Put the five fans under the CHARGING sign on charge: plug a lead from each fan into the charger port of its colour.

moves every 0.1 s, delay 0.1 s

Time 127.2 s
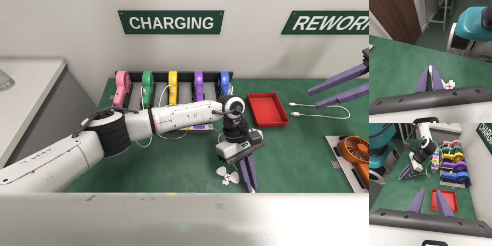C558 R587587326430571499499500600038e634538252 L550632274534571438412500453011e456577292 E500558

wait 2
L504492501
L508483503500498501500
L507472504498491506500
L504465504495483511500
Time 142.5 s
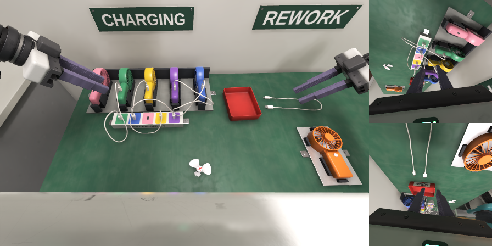C558 R595607346433574500499500400038e622550274 L436589339549582529449500586038e365539254 E500558

R501499498 L501499499 B509500507
hold
hold
hold
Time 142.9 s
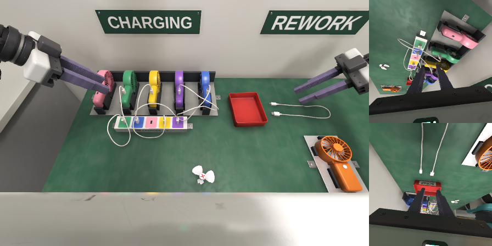C558 R596607347433574501499500400038e622550274 L436589340549582529449500586038e365539255 E500558

hold
hold
L500500500
hold
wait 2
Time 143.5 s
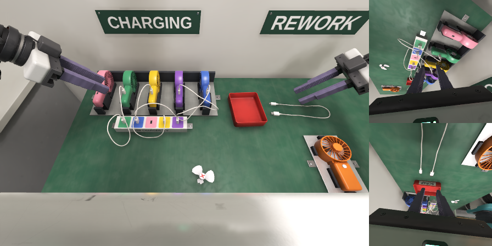C558 R596607346433574501499500400038e622550274 L436589340549582529449500586038e365539255 E500558

R500506500
R501514500
R501525500
R502532501
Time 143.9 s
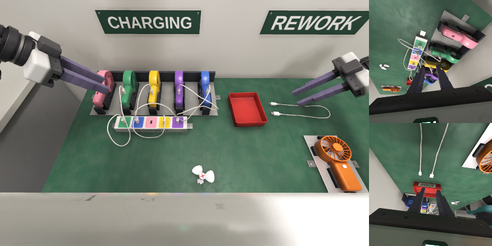C558 R596611346433574501499500400038e622551274 L436589340549582529449500586038e365539255 E500558

R501528500500501500500
R501519500
R501509500
hold
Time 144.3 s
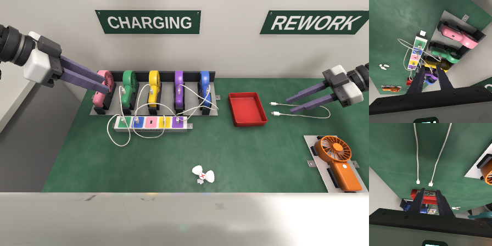C558 R597622347433574501498500400038e618556276 L436589340549582529449500586038e365539255 E500558

hold
hold
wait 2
R495505500500501500491
R490511501500502500500
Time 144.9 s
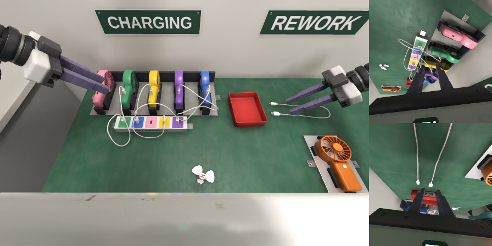C558 R596623347433574502498500400038e619556276 L436589340549582529449500586038e365539255 E500558

R487518501500503500500
R487521501500504500500
R492519500
R497512500
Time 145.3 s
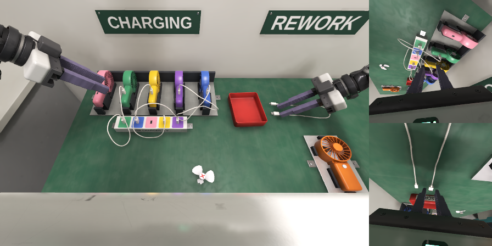C558 R591630347433574504494500400029e619559274 L436589340549582529449500586038e365539255 E500558

R499506500
hold
hold
R500500500500500499471
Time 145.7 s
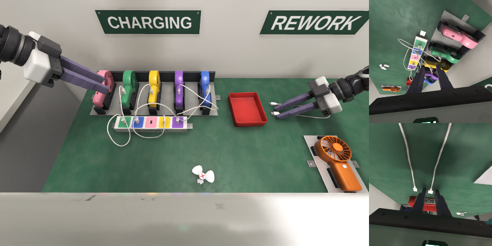C558 R591632347433574504493500400029e618561274 L436589340549582529449500586038e365539255 E500558

hold
R500499500500500500500
hold
hold
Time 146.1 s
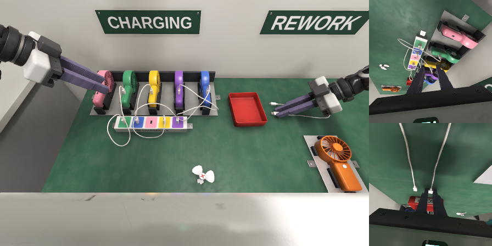C558 R591632347433575504493500400015e618560274 L436589340549582529449500586038e365539255 E500558

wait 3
R500492500
R500482499499501500500
R500467494495505500500
R499455489491508500500
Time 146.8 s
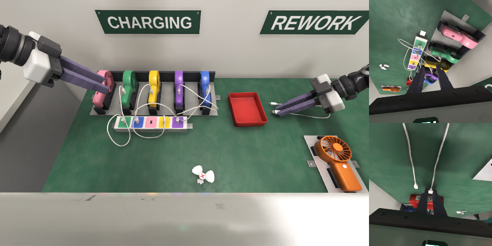C558 R591627346434575504492498400015e622557271 L436589340549582529449500586038e365539255 E500558

R499449484489511500500
R498449480487512500500
R498449476486512500500
R498450475486513499500
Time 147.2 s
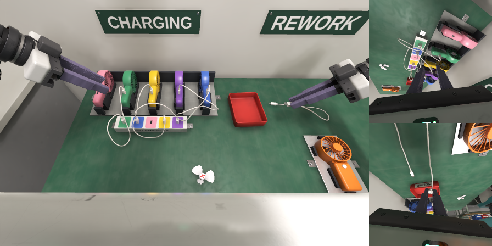C558 R590605339435576503475482405015e630547261 L436589340549582529449500586038e365539255 E500558

R497452472487513499500
R496454469487513500500
R494456467487513500500
R493458465487513499500
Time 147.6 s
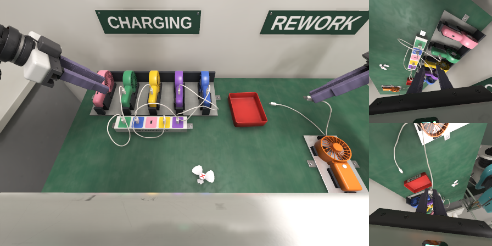C558 R589584326437578501456465417015e634539249 L436589340549582529449500586038e365539255 E500558

R492460463487513499500
R491462461487513499500
R489463459487513499500
R488464458487513499500
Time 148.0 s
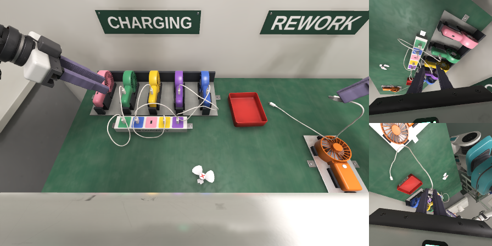C558 R585567309440580499440453436015e636533237 L436589340549582529449500586038e365539255 E500558

R488466458487513499500
R488467458487513499500
R488469458487513499500
R488472460488512499500e500500486
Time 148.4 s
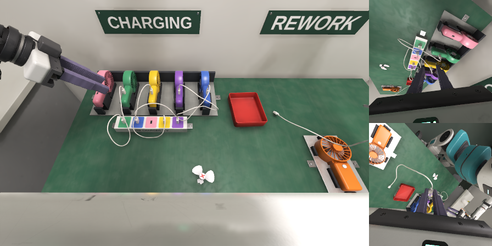C558 R580552291442581496427445459015e636530227 L436589340549582529449500586038e365539255 E500558

R491479470492508499500
R494486482495505500500
R497493492
R499498498499500500500
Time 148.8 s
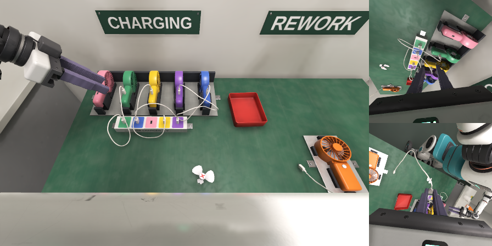C558 R577544279443582494422443474015e636531224 L436589340549582529449500586038e365539255 E500558

hold
hold
hold
hold
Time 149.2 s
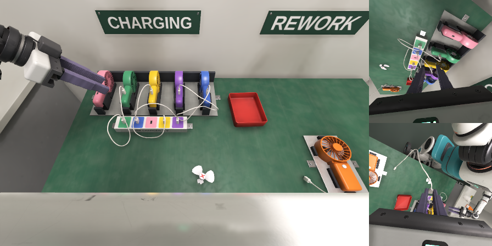C558 R577544279443582494422443474015e636531224 L436589340549582529449500586038e365539255 E500558

hold
R498503507499502500500
R496508517497504501500
R493515530494508501500
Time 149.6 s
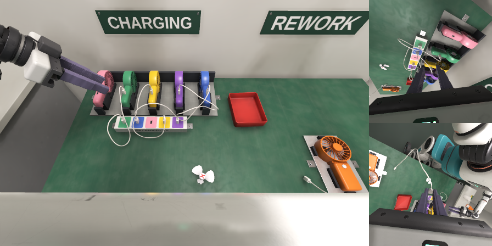C558 R576545281442581494422443476015e636531227 L436589340549582529449500586038e365539255 E500558

R489521541492512501500
R484524546491514501500
R480525547491515501500
R476524546491516501500
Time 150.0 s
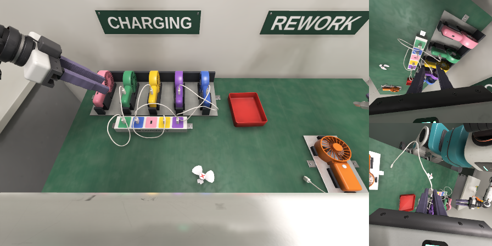C558 R571554298440580493420440498015e636534242 L436589340549582529449500586038e365539255 E500558

R472524545490516501500
R466523542490516501500
R461521538490515501500
R457519532490515502500
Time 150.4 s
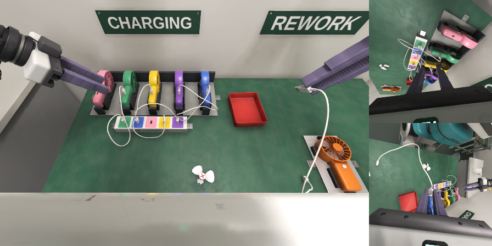C558 R557565317438578494424441525015e631539261 L436589340549582529449500586038e365539255 E500558

R453517526490515502500
R449514520489515502500
R446511515489515502500e481503531
R444508510489515501500e481502528
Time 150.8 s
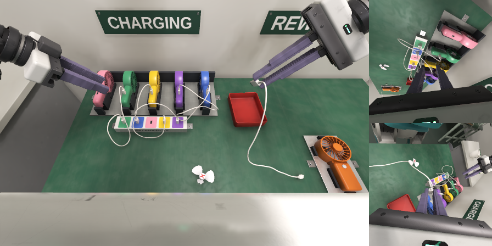C558 R536572327435575495433446551015e622543275 L436589340549582529449500586038e365540255 E500558

R443506505489515502500
R443507502489515502500
R443508501489514502500
R443509502489514502500
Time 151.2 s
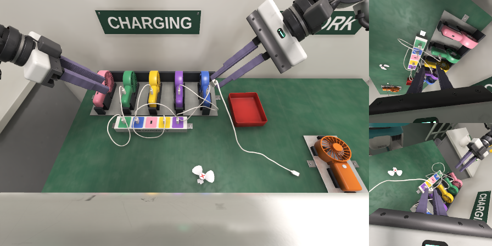C558 R511575329432574497448455573015e612544287 L436589340549582529449500586038e365539255 E500558

R444511503488514503500
R445514503488514503500
R446519503488514502500
R451527504488514502500
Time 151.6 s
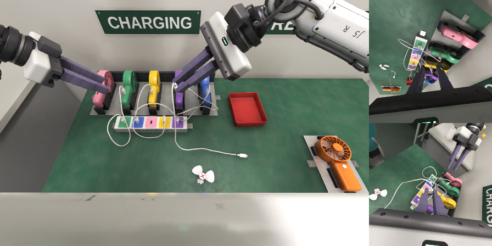C558 R486581329430571497465469589015e597547298 L436589340549582529449500586038e365539255 E500558

R458535504488514502500
R468544504488513503500
R477550504488513503500
R488553503488513502500
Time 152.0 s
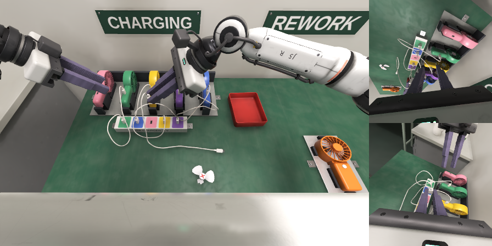C558 R470595330428569498482484597015e587554301 L436589340549582529449500586038e365539255 E500558

R496551501489511502500
R501540500493507501500
R501525500497504500500
R501512500
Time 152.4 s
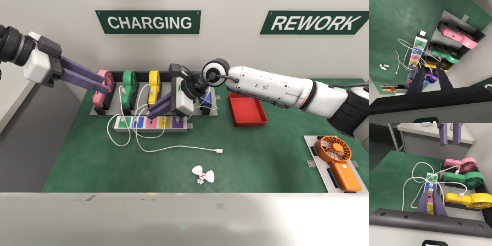C558 R467616331425567498498500600015e584565298 L436589340549582529449500586038e365539255 E500558

hold
hold
hold
hold
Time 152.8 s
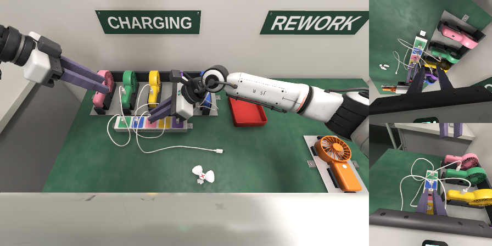C558 R467619331426567499499500600015e584566297 L436589340549582529449500586038e365539255 E500558

hold
hold
hold
hold
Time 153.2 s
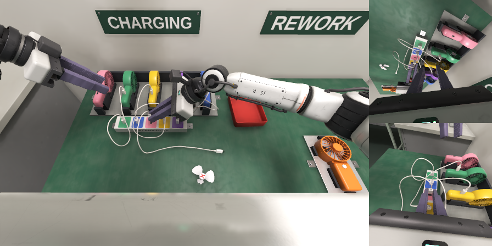C558 R467619331426567499499500600015e584566297 L436589340549582529449500586038e365539255 E500558

hold
hold
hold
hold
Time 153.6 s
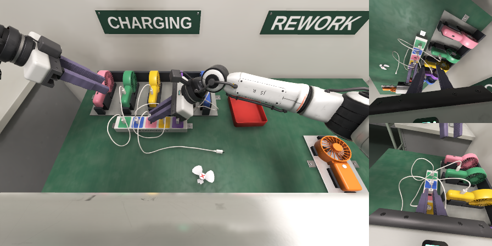C558 R467619331426567499499500600015e584566297 L436589340549582529449500586038e365539255 E500558

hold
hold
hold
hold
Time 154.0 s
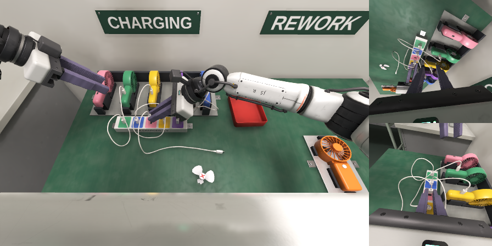C558 R467619331426567499499500600015e584566297 L436589340549582529449500586038e365539255 E500558

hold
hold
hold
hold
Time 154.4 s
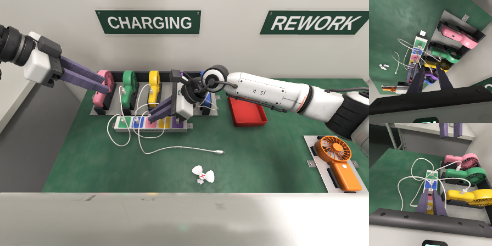C558 R467619331426567499499500600015e584566297 L436589340549582529449500586038e365539255 E500558

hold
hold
R500504501
R500507501
R500507500500500501500
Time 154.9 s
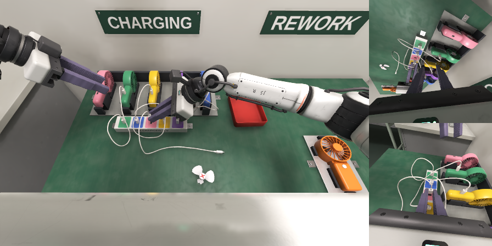C558 R467620331426567499499500600015e584567297 L436589340549582529449500586038e365539255 E500558

R500506500
R500506501
R500506500
R500508500
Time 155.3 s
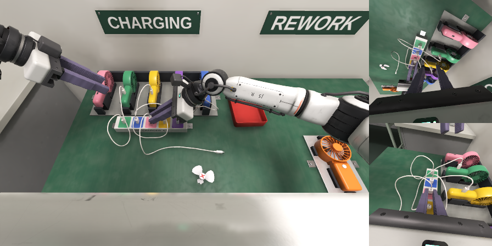C558 R467622331425566499499500600015e583568297 L436589340549582529449500586038e365539255 E500558

R501510500
R500512500
R500515501
R500518501500500498500
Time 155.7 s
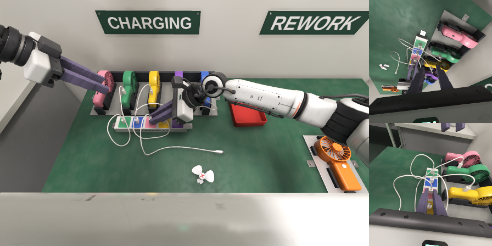C558 R467624332424565499499500600015e583570296 L436589340549582529449500586038e365540256 E500558

R501520500
R502520500
hold
hold
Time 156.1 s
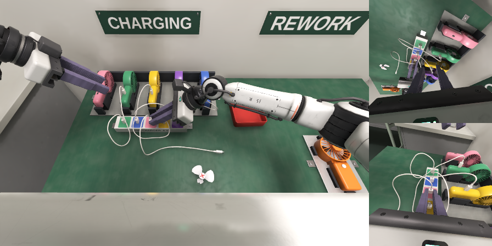C558 R467625332423564500499499600015e583571296 L436589340549582529449500586038e365540256 E500558

R502511500
R502507500
R502502500
R502498500
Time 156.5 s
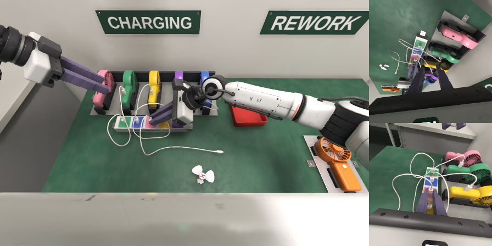C558 R467625331424565500499499600015e583570296 L436589340549582529449500586038e365539255 E500558

R501497500
hold
hold
R500500500
hold
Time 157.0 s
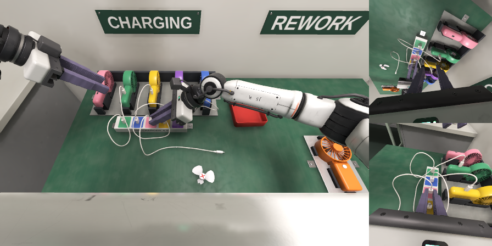C558 R467625331425567500499500600015e583570296 L436589340549582529449500586038e365539255 E500558

hold
hold
R501500500500500500523
hold
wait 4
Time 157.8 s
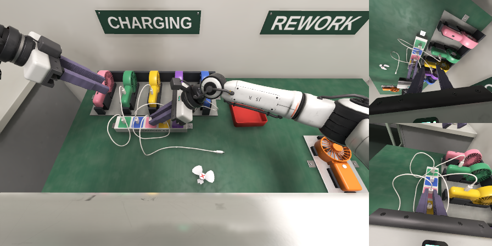C558 R467625331425566500499500600015e583570296 L436589340549582529449500586038e365539255 E500558

hold
hold
hold
hold
R506491500 L505496498502504501500
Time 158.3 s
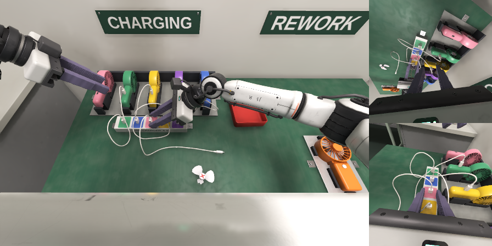C558 R467625331425566500499500600038e583570296 L436589340549582529449500586038e365539255 E500558

R515481500 L510492496504509502500
R528469500 L518489492508517503500
R535460500 L526488490512524505500
R530448500 L530489488514527505500
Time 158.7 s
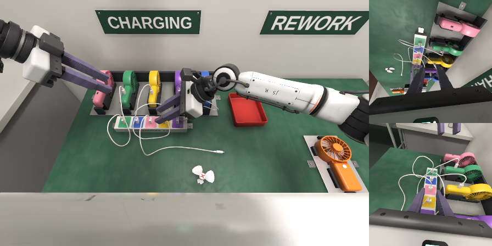C558 R478612331425566500500499600038e593563294 L444585337552581527472487595038e366539258 E500558

R524443500 L532492487515528505500
R532452502 L532495486516529505500
R547467504 L533496486516529504500
R558481505 L534497486516529504500
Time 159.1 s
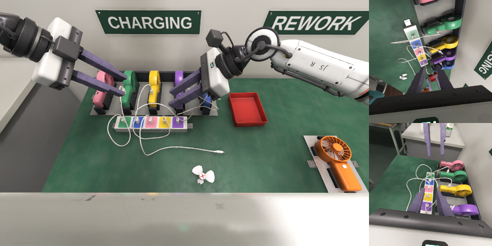C558 R493592333425567500500499600038e606554290 L458582331556580522515464592038e369541263 E500558

R563491505 L533498486516528503500
R565496505 L532499486517528503500
R565497506 L533499487517528503500
R566497506 L534500487517528502500e511504517
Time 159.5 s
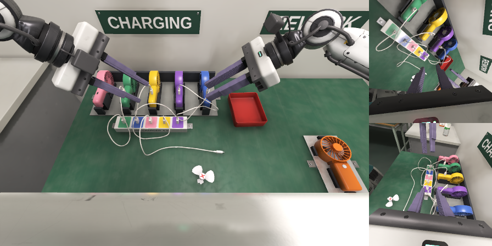C558 R521589335425566500499499600038e619551277 L473582325560578517553445565038e373543270 E500558

R565497506 L533502487518528501500e510502515
R563497506 L532504486518527501500e513506516
R558497505 L532505486519527501500e514509516
R543498503 L532507487519527500500
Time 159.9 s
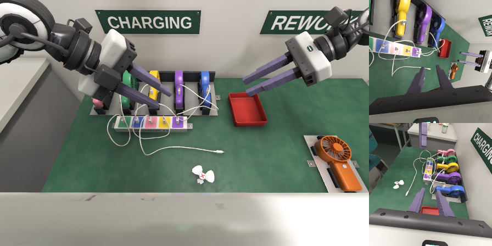C558 R549587338425566500499499600038e626548268 L487583319564576512573435521038e378545277 E500558

R527499502 L531509487519527500500
R512499502 L530511487519527500500
R503500501 L529514487520526499500
L528516488520526498500
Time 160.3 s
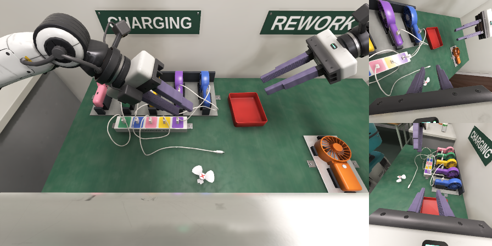C558 R556587339425566500499499600038e627547267 L501588314568573507571436471038e385550284 E500558

L527519488520526498500
R500500500 L525522490521526498500
L523523490521525498500
L521525491521525497500e513513505
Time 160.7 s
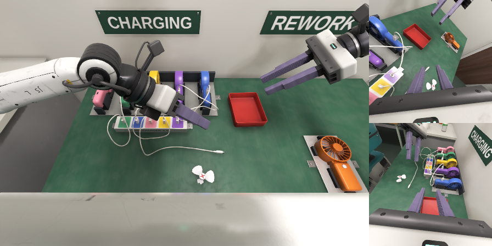C558 R556587339425566500499500600038e627547267 L511596310571570502553448433038e390556287 E500558

L519527492522525497500
L517529493522525496500
L515530494522525496500
L512530495522523496500
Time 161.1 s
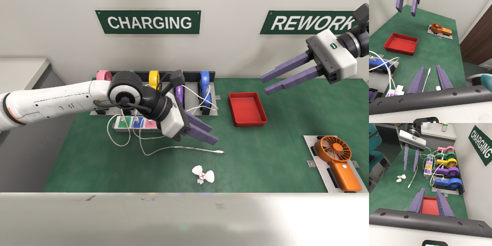C558 R556587339425566500499500600038e627547267 L520610306574567496515477404038e397564288 E500558

L509529496520521496500
L506524498514515497500
L503519500508509498500
L501510500504504499500
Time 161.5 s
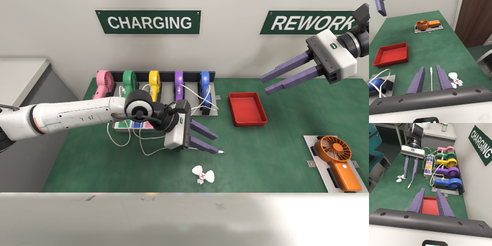C558 R556587339425566500499500600038e627547267 L523621305576565493492499400038e400570287 E500558

L500503500
L500500499
hold
L501501500500500500491
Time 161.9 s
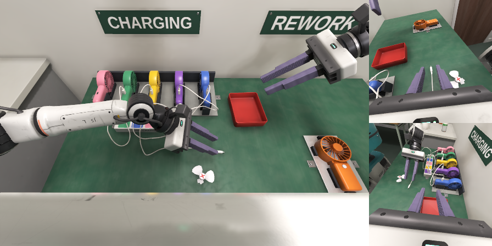C558 R556587339425566500499500600038e627547267 L523622305576564493491500400038e400570287 E500558

L505505500
L510510499
L512517498
L512522498
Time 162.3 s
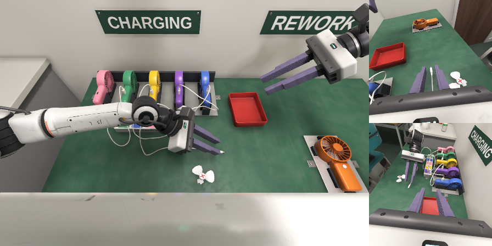C558 R556587339425566500499500600038e627547267 L527626304576564493491500400029e404573288 E500558

L509518500
L504512500
L500506500
hold
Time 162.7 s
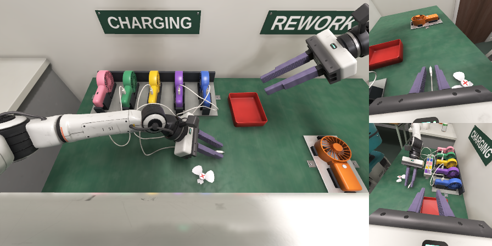C558 R556587339425566500499500600038e627547267 L529632304576564493491500400029e407576287 E500558

L500500500
L500500500500500500471
hold
hold
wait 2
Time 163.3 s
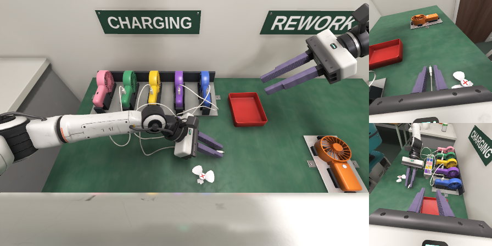C558 R556587339425566500499500600038e627547267 L529632304576564493491500400008e407576287 E500558

hold
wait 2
L500491500
L500479500502501500500
L500464501508503503500
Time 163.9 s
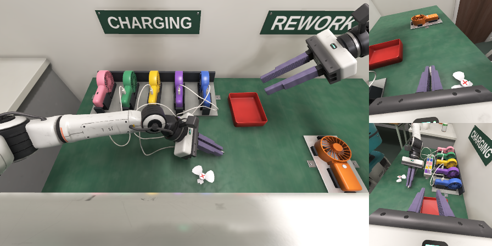C558 R556587339425566500499500600038e627547267 L529630304576564493491500400007e406575287 E500558

L498451503514505505500e498469517
L494444505518506507500e498461519
L489444507520507508500e497458517
L480448510520508509500
